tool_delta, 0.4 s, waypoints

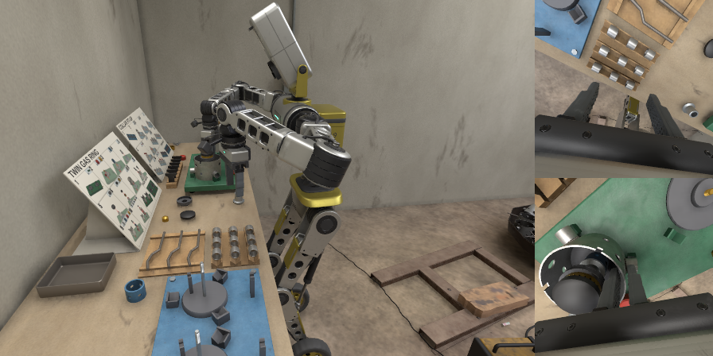R -245 451 1303, 0 100 0, 20 0 98, 12. L -90 366 783, 0 100 0, -42 0 91, 71. Base. Camera 571, 0 40 92, 100 -1 0

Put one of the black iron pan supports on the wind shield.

R525479453500500524500 L500500500 B500500500
